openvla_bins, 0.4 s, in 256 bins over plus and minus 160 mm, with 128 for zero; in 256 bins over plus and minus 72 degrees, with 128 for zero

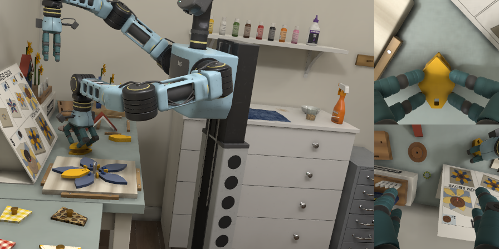R -486 -248 1477, -12 96 26, 35 28 -89, 112, tips 19 -66 131, 19 66 131, -19 66 131, -19 -66 131. L -367 78 1415, -13 96 26, -73 -27 63, 29, tips 18 23 109, 19 -23 110, -19 -23 110, -19 23 110. Base. Camera 1355, 12 -96 -26

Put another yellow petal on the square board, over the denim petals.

128 128 128 128 128 128 255 128 128 128 128 128 128 128 128 128 128 128 128 152 114 80 131 103 121 33 128 128 128 128 128 128 128 128 128 128 128 128 128 128 128
